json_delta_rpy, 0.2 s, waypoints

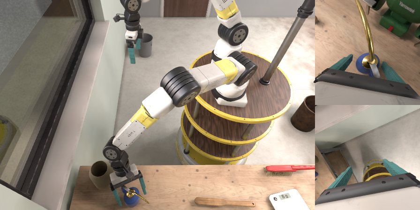R 577 77 350, 0 0 -100, 0 -100 0, 110. L 478 679 49, -28 41 -87, 83 56 0, 103. Camera 336 904 986, 9 -62 -78, -99 -16 1

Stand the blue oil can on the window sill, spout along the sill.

{"right": {"position": {"x": 0.0, "y": 0.1, "z": -0.1}, "rotation": {"roll": 0.1, "pitch": -0.1, "yaw": 0.0}}, "left": {"position": {"x": -0.3, "y": 0.7, "z": -0.1}, "rotation": {"roll": 0.0, "pitch": -0.3, "yaw": 0.0}, "grip": 0.57}}
